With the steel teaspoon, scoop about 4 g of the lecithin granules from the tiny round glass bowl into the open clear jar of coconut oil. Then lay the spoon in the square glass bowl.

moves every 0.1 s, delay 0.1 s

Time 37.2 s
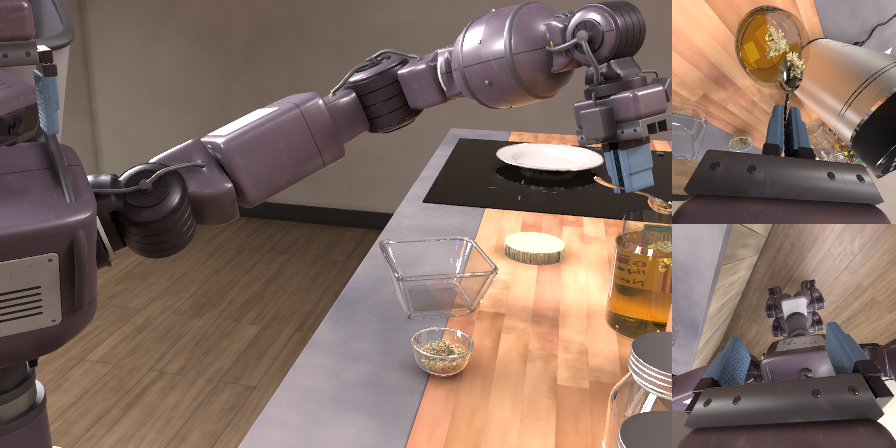C521 R423540414500600501413500451094e348516377 L589567469519594471548466419006e518553535

L504494505484500511500
L504495506484500512500
L504496506484500512500
L505497506484500512500
L505497506484500512500
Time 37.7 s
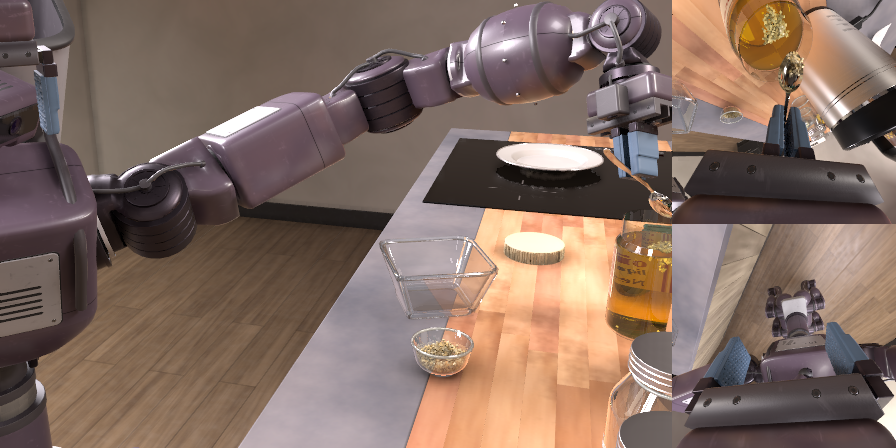C521 R423540414500600501413500451094e348516377 L591565472500584445556455430006e518554535

L505497506485500512500
L505498507485499512500
L505498507484499511500
L505499507484500511500
L504499506487500510500
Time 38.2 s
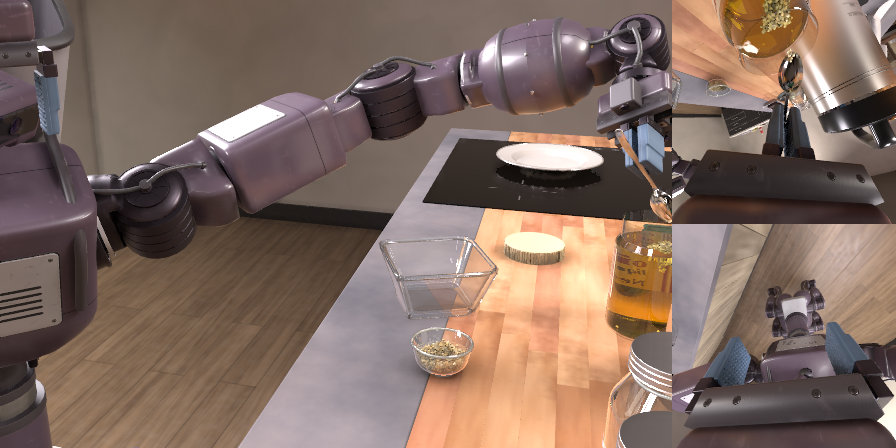C521 R423540414500600501413500451094e348516377 L593563476485564424566449445006e520556533

L504501504490500508500
hold
L500500501498500501500
hold
hold
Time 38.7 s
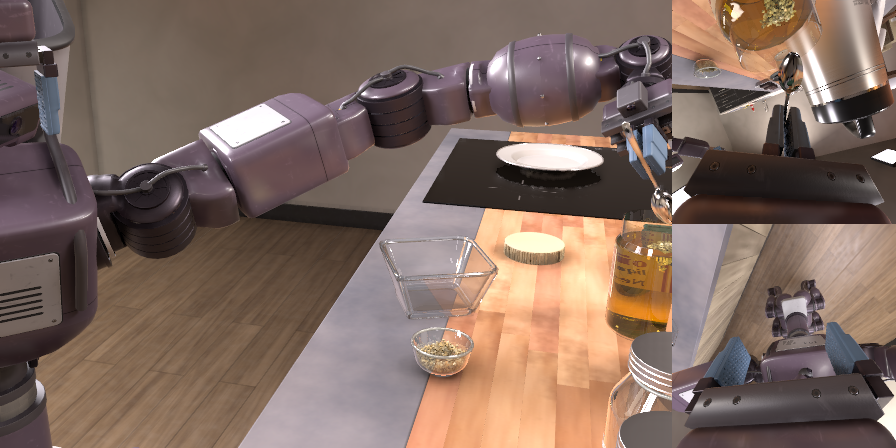C521 R423540414500600501413500451094e348516377 L594563477480552417570449451006e521558532

hold
hold
L500500499
L500501499
hold
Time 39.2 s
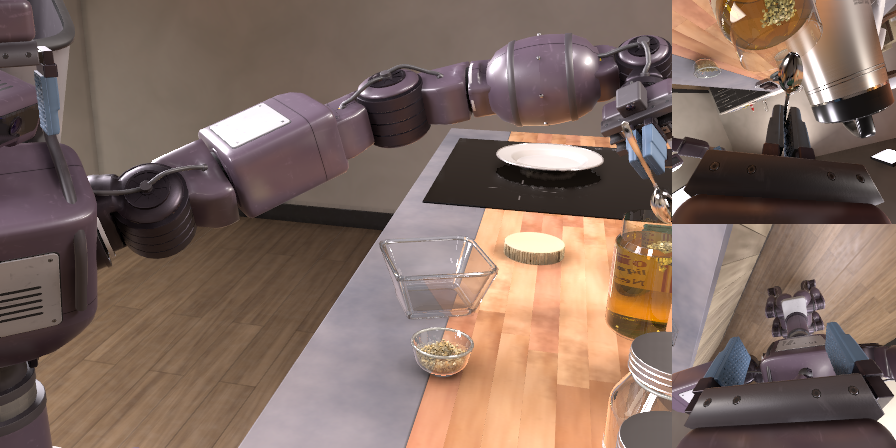C521 R423540414500600501413500451094e348516377 L594563477480553417570449450006e521558532

hold
hold
L498492501501500500500
L494485502503499499500
L484482503508498498500
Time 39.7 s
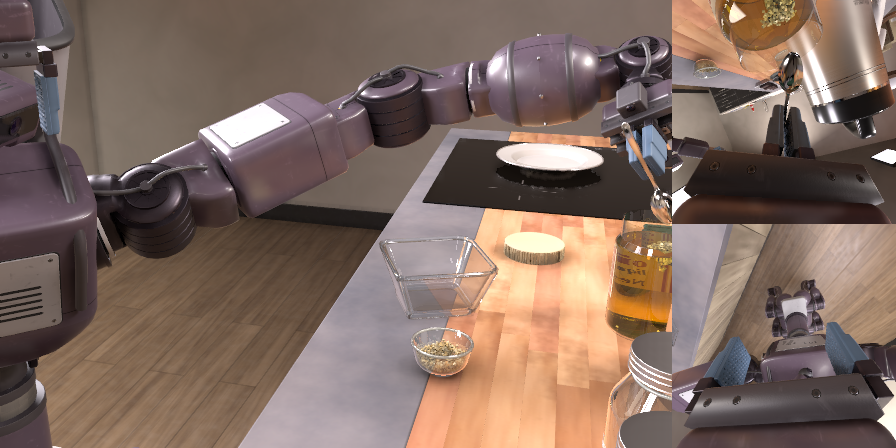C521 R423540414500600501413500451094e348516377 L594562477480553418570450450006e520557532

L475483505512497497500e482483526
L468487506516496497500
L466493507517496496500
L465501507518496496500
L465504506518496496500
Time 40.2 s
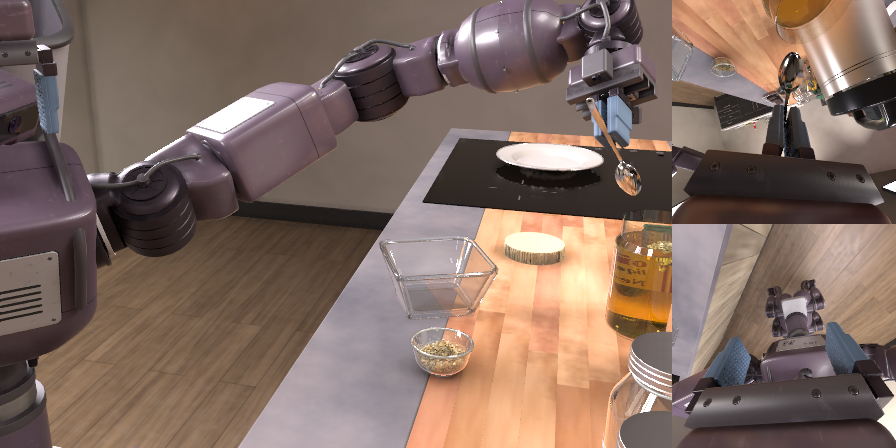C521 R423540414500600501413500451094e348516377 L580556480489573432571458443006e509547547

L464508507518496496500
L465511508518496496500
L465514508518496496500
L466516507518496497500
L466518507518496497500e477485509
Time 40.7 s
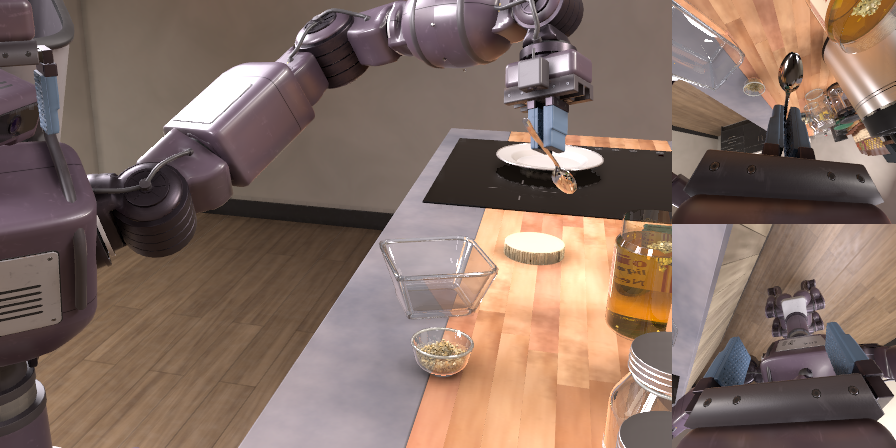C521 R423540414500600501413500451094e348516377 L562561483499591458573472438006e495536555

L466520507518496496500e483494511
L466524508518496496500e488501512
L466528509518496496500e493505512
L467533509518496496500e498511511
L468537508518496496500e500509508
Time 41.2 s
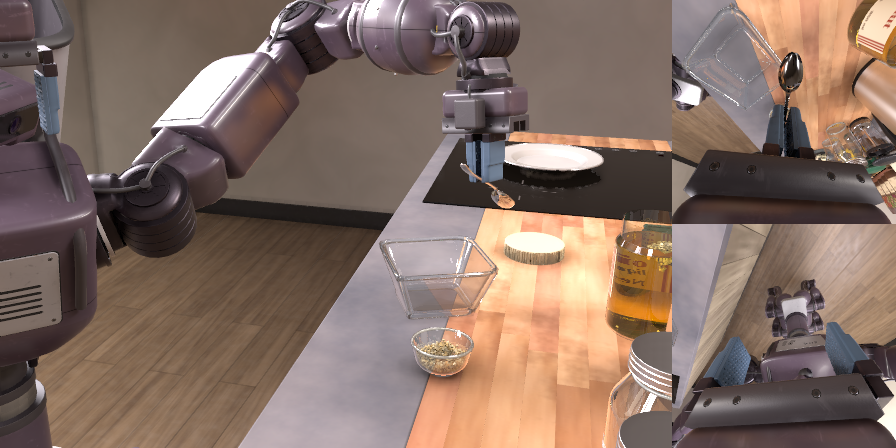C521 R423540414500600501413500451094e348516377 L543576488510599493577488438006e489536561

L473541507515497497500e499503502
L479542506512497498500e498497498
L487541504507498499500e501497496
L494539501e504499496
L499534500e506501497
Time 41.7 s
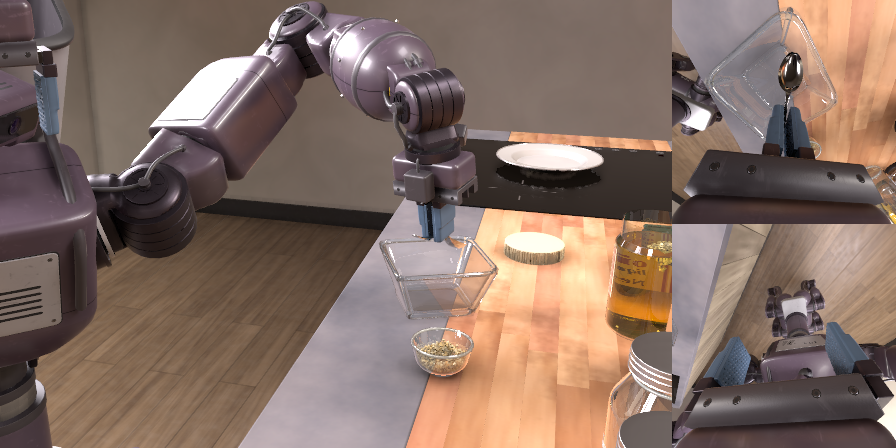C521 R423540414500600501413500451094e348516377 L534595490513599511580496440006e489537561

L500527500e506502497
L500518500
L499512500
L499506500
L500503499
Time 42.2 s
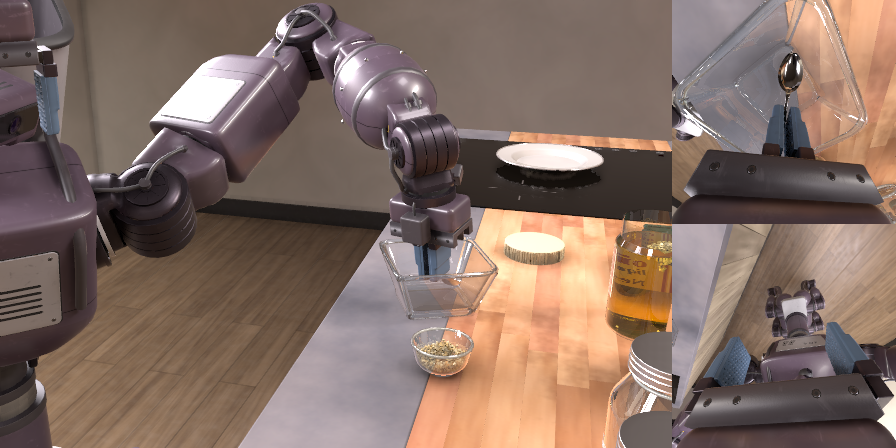C521 R423540414500600501413500451094e348516377 L534605490513599511580496440006e491537560

hold
hold
L501501499500500500514
hold
hold
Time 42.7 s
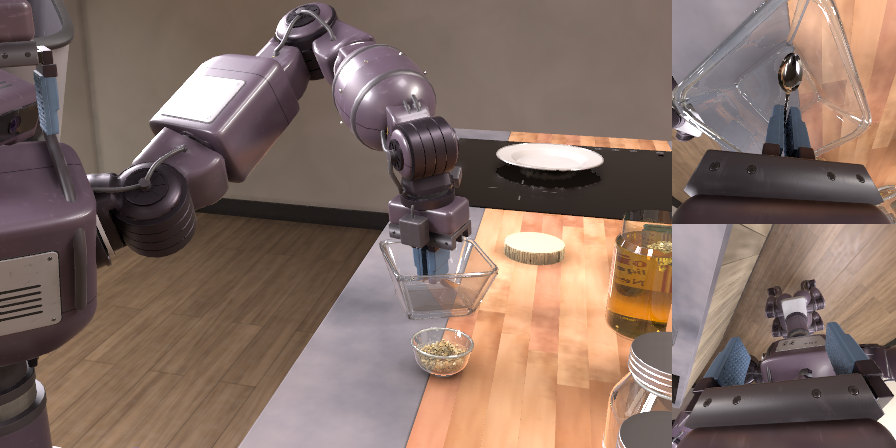C521 R423540414500600501413500451094e348516377 L534606490513599511580496440006e491537559

hold
hold
hold
L500494500
L500486500
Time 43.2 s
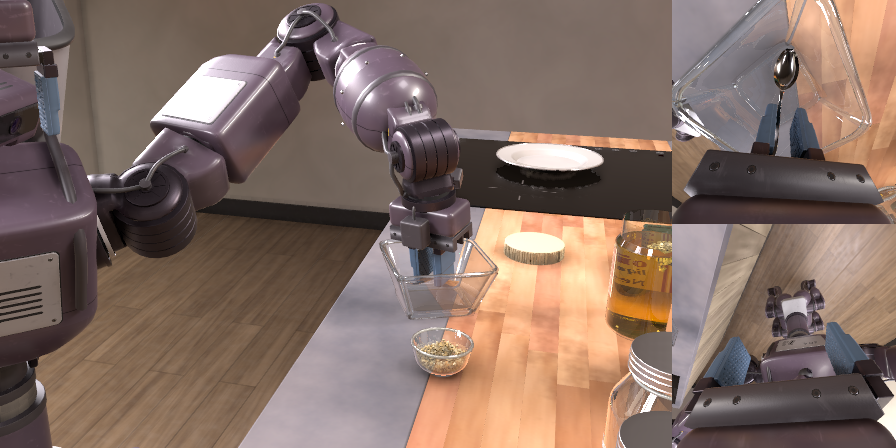C521 R423540414500600501413500451094e348516377 L534606490513599511580496440020e491537559

L500473499500500500540
L499461498500500500540e495499504
L497451495500500500540e497502504
L495447492500500500540e506510503
L495452491501500500540e510510500
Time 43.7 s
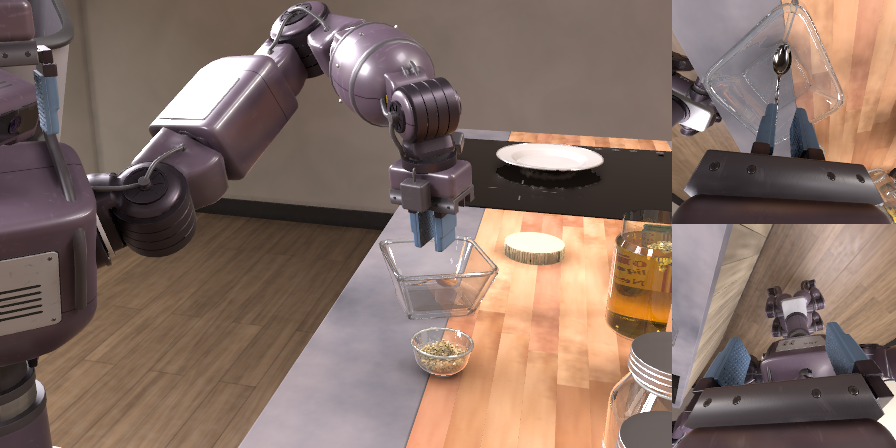C521 R423540414500600501413500451094e348516377 L533588489513599510580496440028e490538561

L496461492500500500534e509505497
L497474496e505501496
L498488498500500500500
L500498499
hold
